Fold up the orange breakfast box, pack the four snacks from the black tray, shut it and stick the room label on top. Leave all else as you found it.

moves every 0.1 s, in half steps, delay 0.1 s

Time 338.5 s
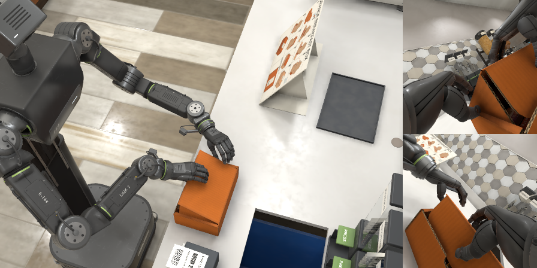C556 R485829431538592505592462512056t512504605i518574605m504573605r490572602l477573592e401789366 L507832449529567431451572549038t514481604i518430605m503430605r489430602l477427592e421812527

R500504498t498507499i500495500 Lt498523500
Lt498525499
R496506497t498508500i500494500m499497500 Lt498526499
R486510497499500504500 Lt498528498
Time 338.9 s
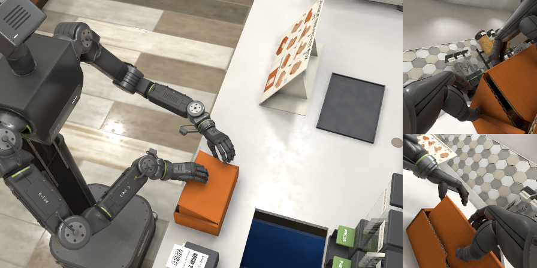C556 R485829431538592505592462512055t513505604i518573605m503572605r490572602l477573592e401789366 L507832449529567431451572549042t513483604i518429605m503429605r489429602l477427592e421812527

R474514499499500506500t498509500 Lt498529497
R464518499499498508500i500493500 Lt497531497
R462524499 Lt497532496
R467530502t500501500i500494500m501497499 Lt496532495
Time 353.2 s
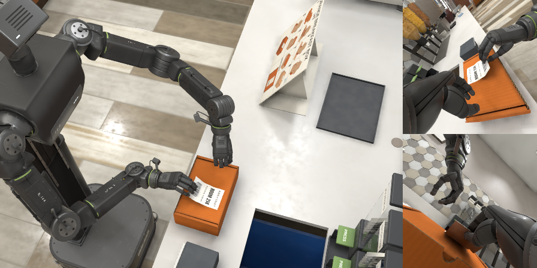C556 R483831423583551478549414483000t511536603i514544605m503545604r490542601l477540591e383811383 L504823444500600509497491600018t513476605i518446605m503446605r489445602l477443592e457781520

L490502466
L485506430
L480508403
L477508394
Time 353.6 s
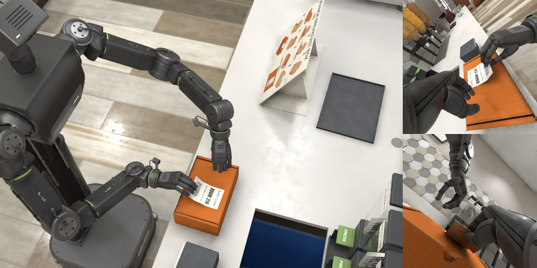C556 R483831423583551478549414483000t511536603i514544605m503545604r490542601l477540591e383811383 L502824436499600509497491600018t513476605i518446605m503446605r489445602l477443592e458782513

L477508394
L476512400
R498498500 L482530425
L488546455
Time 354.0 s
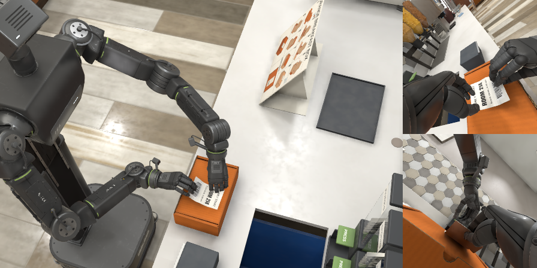C556 R483831423583551478549414483000t511536603i514544605m503545604r490542601l477540591e383811383 L499826420499600509497491600018t513476605i518446605m503446605r489445602l477443592e457781499

L494552480
L497546495
L498530500
hold
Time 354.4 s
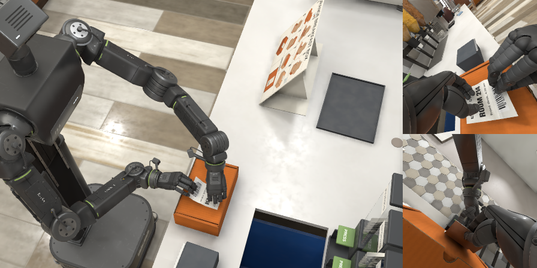C556 R483830423583551478549414483000t511536603i514544605m503545604r490542601l477540591e383811383 L499834417500600509497491600018t513476605i518446605m503446605r489445602l477443592e455783495

hold
hold
hold
hold
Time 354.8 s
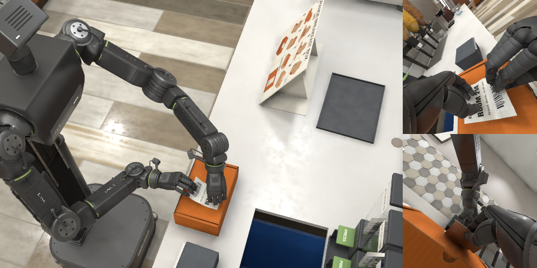C556 R483830422583551478549414483000t511536603i514544605m503545604r490542601l477540591e383811383 L499835417500600509497491600018t513476605i518446605m503446605r489445602l477443592e455783495

hold
hold
L497498504
hold
hold
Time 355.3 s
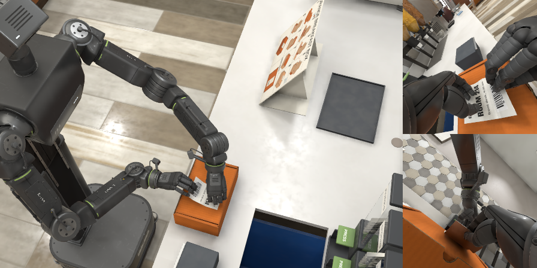C556 R483830422583551478549414483000t511536603i514544605m503545604r490542601l477540591e383811383 L499835417500600509497491600018t513476605i518446605m503446605r489445602l477443592e455783495

hold
hold
hold
Rt503513495i502486494 L498500502
L498502502
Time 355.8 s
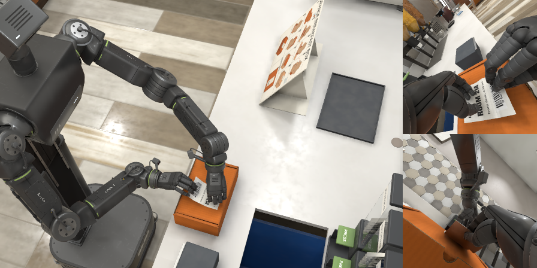C556 R483830422583551478549414483000t512536603i516544605m503545604r490542601l477540591e383811383 L499835417500600509497491600018t513476605i518446605m503446605r489445602l477443592e455783495

Ri500488495 L498504502
Ri496494497
Lm501499500
Ri499488495
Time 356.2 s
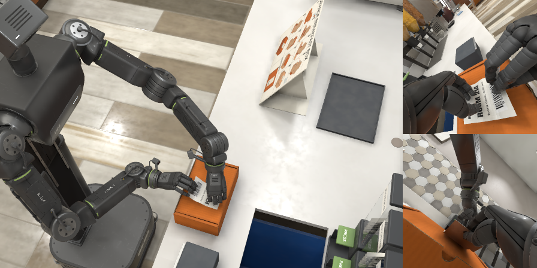C556 R483830423583551478549414483000t512537603i517545605m503545604r490542601l477540591e383811383 L499835417500600509497491600017t513476605i518446605m503447605r489445602l477443592e455783495

Lm500498500
hold
hold
Rt501507497i499494497m500498499 Li500498501m500499501
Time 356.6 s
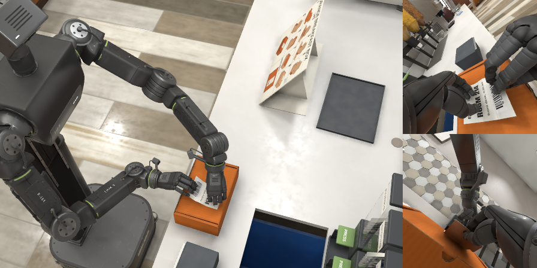C556 R483830423583551478549414483000t512537604i518544606m503545604r490542601l477540591e383811383 L499835417500600509497491600018t513476605i518446605m503445605r489445602l477443592e455783495

R498496500t500501500i499500500m500499500
Rt500499500i500501500m500501500r500501500l500501500
Rt500498500i500502500m500502500r500502500l500502500
Rt500498500i501502500m500503500r500503500l500503500
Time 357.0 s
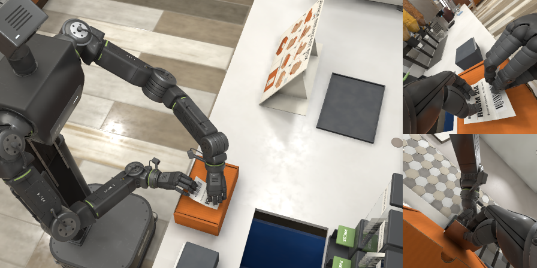C556 R483830423583551478549414483000t513535604i518546606m503546604r490543601l477541591e383811383 L499835417500600508497492600018t513476605i518446606m503445605r489445602l477443592e455783495

Rt500497500i500503500m500503500r500504500l500504500
Rt500489500i500509500m500509500r500509501l499512500 Li500497500
Rt500483500i500511500m500511501r500512501l499516501
Rt500483500m500508501r500510501
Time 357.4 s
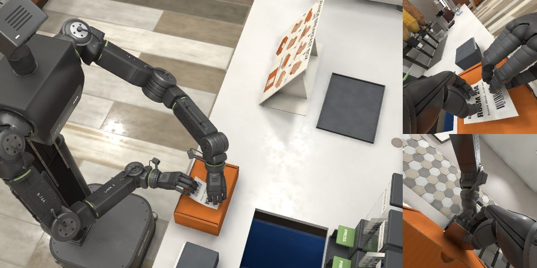C556 R483830422583551478549414483011t513529604i518552606m503553604r490550601l476550591e383811383 L499835417500600509497491600018t513476605i518446605m503445605r489445602l477443592e455783495

Rt500487500r499507500l500508500
Rt499492500l501503500
R498498502t499496500
Rt499499500
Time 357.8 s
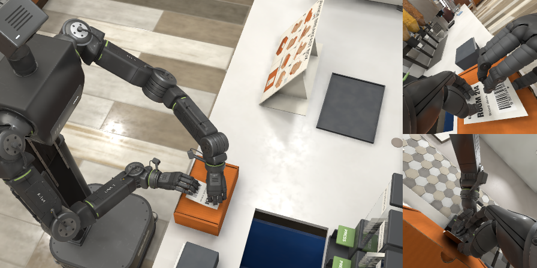C556 R483830422583551478548414483033t513513604i518559606m503558605r489559602l477560592e383811383 L499835417500600509497491600018t513476605i518445605m503446605r489445602l477443592e455784495

Rt499501500
Rt500503500
Rt500505501
Rt500506501
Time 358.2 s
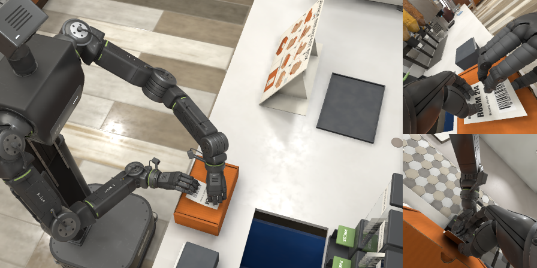C556 R483830422583551478549414483031t512515604i518559606m503558605r489559602l477561592e383811383 L499835417500600509497491600018t513476605i518445605m503445605r489445602l477443592e455784495

Rt500504500
Lm500500501
hold
hold
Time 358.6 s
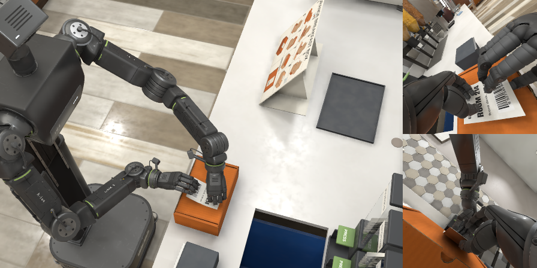C556 R483830422583551478549414483027t512519604i518559606m503558605r489559602l477561592e383811383 L499835417500600508497492600018t513476605i518445605m503446605r489445602l477443592e455783495

R491498502
R483498505 Li500499501
R474498507 Lm500499501
R470498509 Li501500501
R460492507
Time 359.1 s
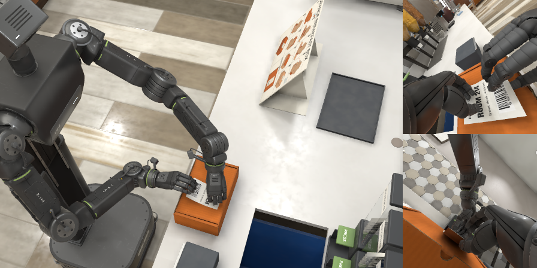C556 R480830423583551478549414483027t512519604i518559606m503558605r489559602l477561592e381811383 L499835417500600508497492600018t513476605i518445606m503446606r489445602l477443592e455783495

R450488505 Lm500499500
R457488502
R473490501 Li500500499
L497502504
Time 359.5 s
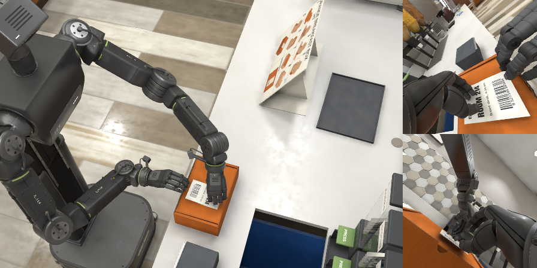C556 R473828424583552478549414483027t512519604i518559606m503558605r489559602l477561592e376812381 L499835417500600508497492600018t513476605i518445606m503445606r489445602l477443592e455783495

hold
L497502504
hold
Rt500496500i500504500m500505500r500504500l500505500 L498504502
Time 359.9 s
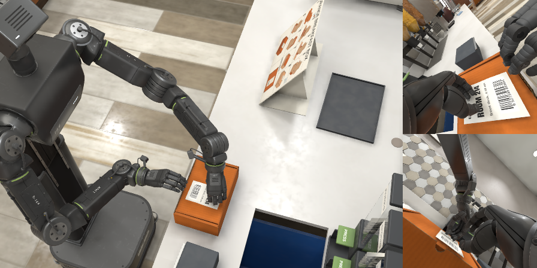C556 R473828424583551478549414483027t512519604i518559606m503558605r489559602l477561592e376812381 L499835417500600509497491600018t513476605i518445605m503445605r489445602l477443592e455784495

Rt500491500i500510500m500510500r500510500l500508500 L498508502
R490494490t500486500i500515500m500515500r500514500l500512500 L498512502m500501500
R468482465t500486500i500514500m500513500r500514500l500511499 Lm500500501
R444468439e437486443 L497506504i499499501m500499501
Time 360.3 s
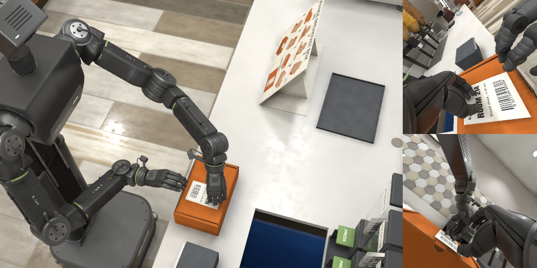C556 R471827422583551478549414483054t512507605i518573606m503573606r489573602l477573592e375811379 L499835417500600508497492600017t513476605i518447605m503447605r489445602l477443592e455783494

R431458422e415480435 L497492504
R424454416l500502500 L492482509
R424454416 L480478519
R422452416l500501500 L468482529
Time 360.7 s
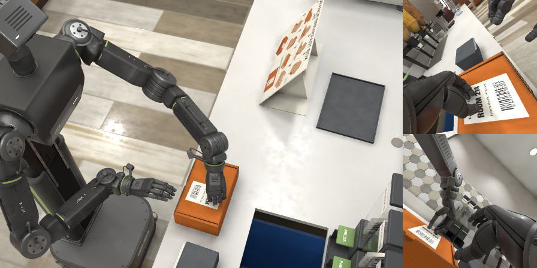C556 R461821410583552478549415483062t512502604i518577606m503576605r489577602l477577591e364809370 L498834417500600509497491600018t513476605i517445606m503445606r489445602l477443592e455784495

R422452416l500501500 L461496533
R431458426 L466510530
R454472451 L478522520500502502500
L490526510
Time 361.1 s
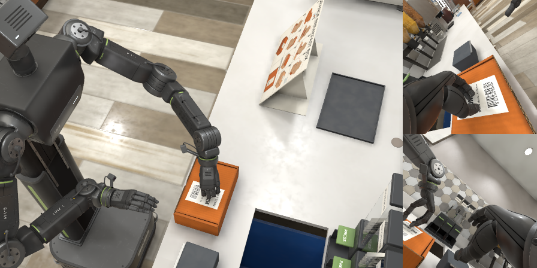C556 R448814396583552478549415483062t512502604i518577606m503576605r489577602l477578591e350796355 L492834422500600509497491600018t513476605i517445606m503445606r489445602l477443592e454787504

L495518503
L497510504
Li501499500m500499500
L499504504
L499490504
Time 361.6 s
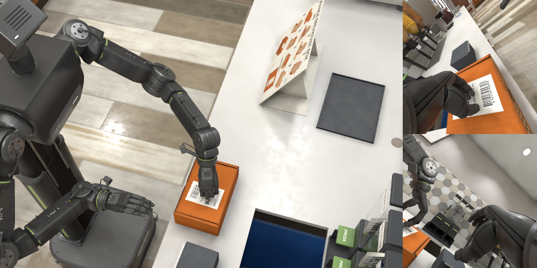C556 R448813395583551478549414483062t512502604i518577606m503576605r489577602l477578591e349795354 L492835422500600508498492600017t513476605i517446605m503446605r489445602l477443592e453788504

L491480506m500498501
L473476511
L456482516m500499500
L450496519m500501500
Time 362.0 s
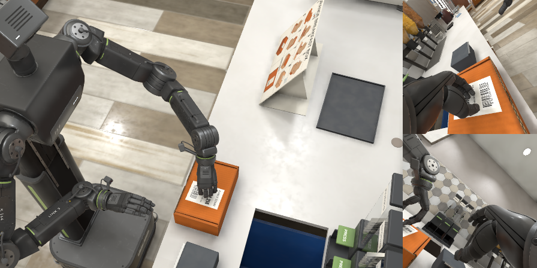C556 R448813395583551478549414483062t512502604i518577606m503576605r489577602l477578591e349795354 L489833424500600509498491600018t513476605i518446605m503445606r489445602l477443592e453788507

L454510518
R498498502 L470522511
L484526507
L495518503
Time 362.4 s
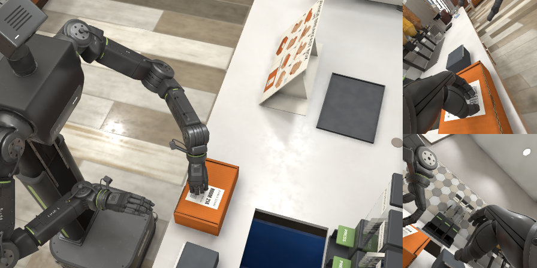C556 R447813395583551478549414483062t512502604i518577606m503576605r489577602l477578591e349795354 L483835426500600509498491600018t513476605i518446605m503446606r489445602l477443592e452790511

hold
Lm500499500
hold
L497506504i499499501
Lm500498501
hold
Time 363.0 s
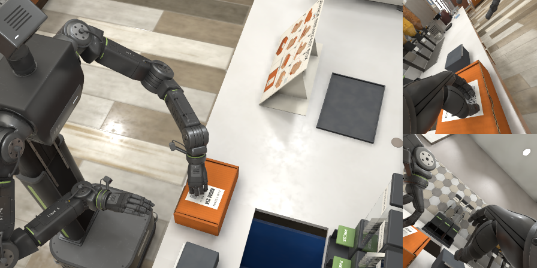C556 R447813395583551478549414483062t512502604i518577606m503576605r489577602l477578591e349795354 L483836425500600508498492600017t513476605i517447605m503446605r489445602l477443592e451791511

hold
hold
Li500498500
Li501497500
R502500502
hold
hold
Li500497501
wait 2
L499490504t500504500i500492501m499494501r500495500l500495500
L499478504t500509500i500485501m499487501r500490500l500491500
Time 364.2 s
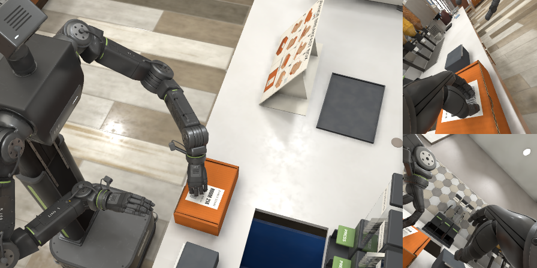C556 R448813395583551478548414483062t512502604i518577606m503576605r489577602l477578591e349796355 L483836425500600508498492600018t513476605i518446605m503445605r489445602l477443592e451791511

L502474498496504499500i500484500m500486501
L503480494492510500500i500495500m500495500
L502490490488514500500i500502499m501501499
L502498490486516499500t500501500i500505500
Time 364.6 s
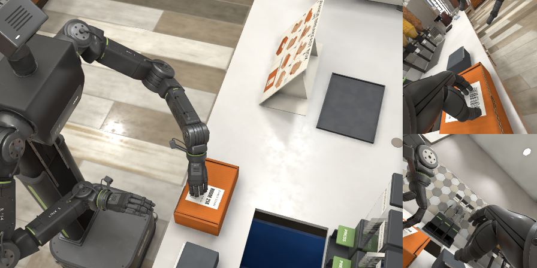C556 R448813395583551478549414483062t512502604i518577606m503576605r489577602l477578591e349796355 L484833425500600506501494600039t513485605i518432606m503433606r489436602l477435592e452790511

L502506490486516499500
L504512491486514501500m500501500
L501520494489510502500
L498528498
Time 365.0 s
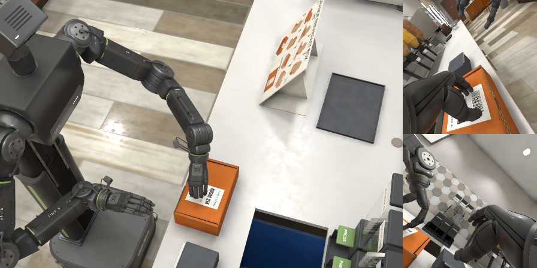C556 R448813395583551478549414483062t512502604i518577606m503576605r489577602l477578591e349796355 L484833423500600499509501600037t513485605i518436606m504435605r489436602l477434592e451791510

L498524500498502500500
hold
hold
hold
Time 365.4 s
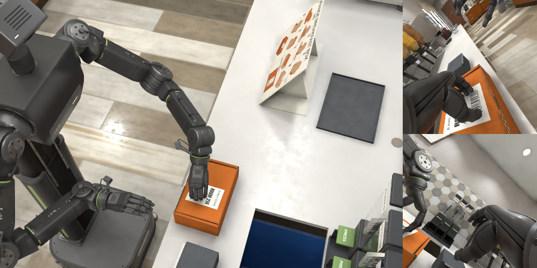C556 R447813395583551478548414483062t512502604i518577606m503576605r489577602l477578591e349795355 L484836422500600497511503599037t512486604i518436606m504436605r489436602l477434592e451792509

hold
L498512502506500499500
L498514502510500500500
L498514502510500500500
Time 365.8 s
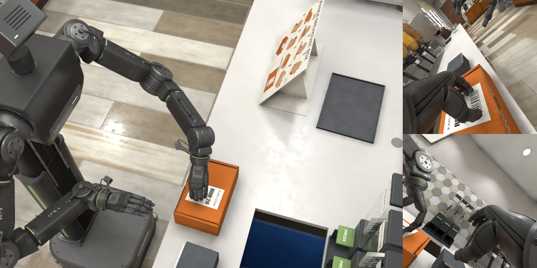C556 R448813395583551478548414483062t512502604i518577606m503576605r489577602l477578591e349796355 L484836422500600499511501599037t513486604i518436606m503436605r489436602l477434592e451791508

hold
Li500499500m500499501
L499510506
L499496506i500498500
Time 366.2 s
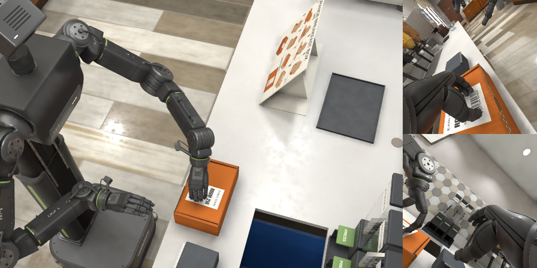C556 R448813395583551478548414483062t512502604i518577606m503576605r489577602l477578591e349796355 L484836422500600501511499599036t513485605i518437605m503437604r489436602l477434592e451791507

L501482504m500498502
L516476499
L532478492
L541492487i500501500m500501499
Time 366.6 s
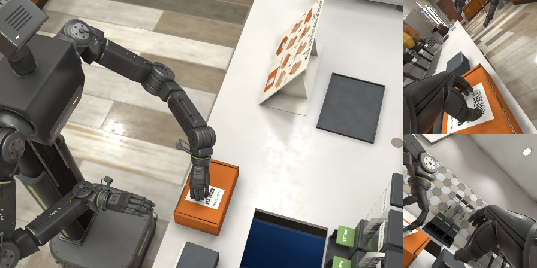C556 R448813395583551478549414483062t512502604i518577606m503576605r489577602l477578591e349796355 L487833421499600502511498599038t513485605i518435605m503435606r489436602l477434592e453789506

L541506487
L528520491
L515528497
L504524499
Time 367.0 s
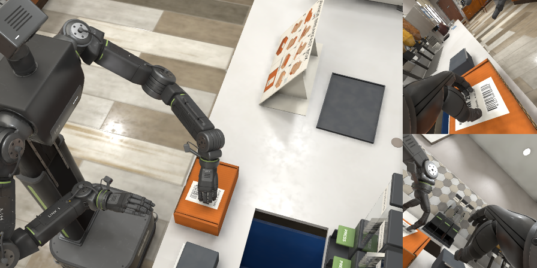C556 R448813395583551478549414483062t512502604i518577606m503576605r489577602l477578591e349796355 L492835419499600502512498599036t513485605i518436605m504437604r489436602l477434592e453787500

L501516504
hold
L501512504i500499501m500498502
L501498504m500497502
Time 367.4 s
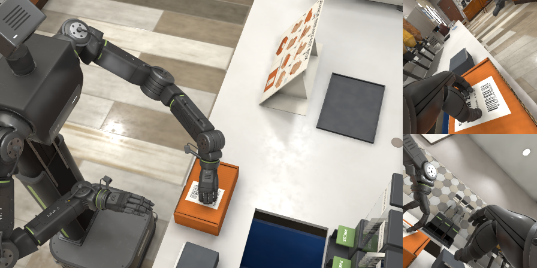C556 R447813395583551478548414483062t512502604i518577606m503576605r489577602l477578591e349795355 L492836419500600501512499599036t513485605i518437605m504438604r489436602l477434592e453787500

L504484503
L519480497i500498501
L536480491m499498501
R495498503 L543490488i500500499m500500499
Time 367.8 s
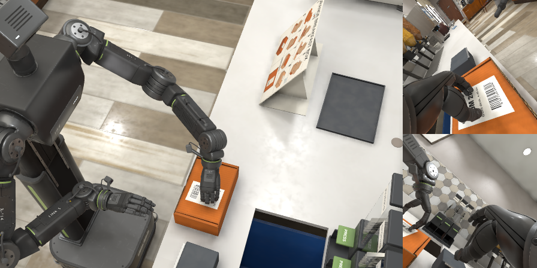C556 R448813395583552478549414483062t512502604i518577606m503576605r489577602l477578591e349796355 L494834419499600502511498599038t513485605i518435606m504435606r489436602l477434592e454786499

L543502488i500501499m500501499
L528518491
L515528497
L504524501
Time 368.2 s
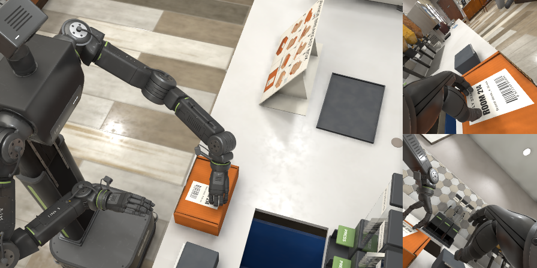C556 R448813395583551478549414483062t512502604i518577606m503576605r489577602l477578591e349796355 L501835416499600502512498599036t513485605i518436605m504437604r489436602l477434592e455781490

L501518504500500498500
hold
Li500499501m500498502
Lm500497502
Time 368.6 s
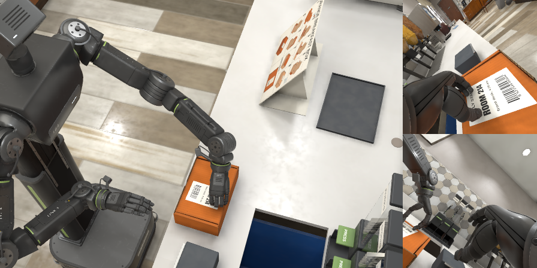C556 R447813395583551478548414483062t512502604i518577606m503576605r489577602l477578591e349796355 L501835416500600501512499599036t513486605i518437605m504438604r489436602l477434592e455781489

Lm499497502
Lm499496502
Lt499500500i500498501
Lm499495502
Li500497501
L501516506500500500500m499495502
L501514506494500501500i499497501m499494502
L501512506492498500500
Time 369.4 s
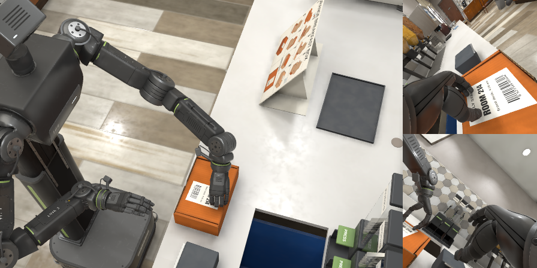C556 R447813395583551478548414483062t512502604i518577606m503576605r489577602l477578591e349796355 L501835416500600500512500599036t512485605i518437605m503437605r489436602l477434592e454781490

hold
hold
Li501501499
Li501502499m500497501
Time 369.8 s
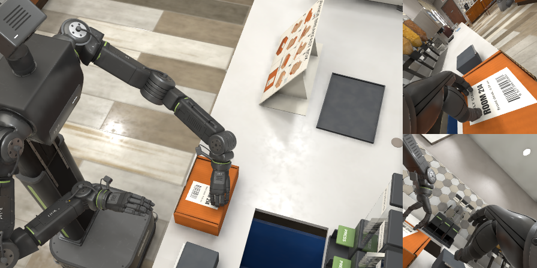C556 R448813395583551478548414483062t512502604i518577606m503576605r489577602l477578591e349796355 L502835416500600497511503599038t513485604i518436605m503435606r489436602l477434592e454782491

Lt499501500
Lm500498501
hold
Lt498501500
hold
L497508504m501498500
L497482506m501499500
L497450507e515488527
L495420528
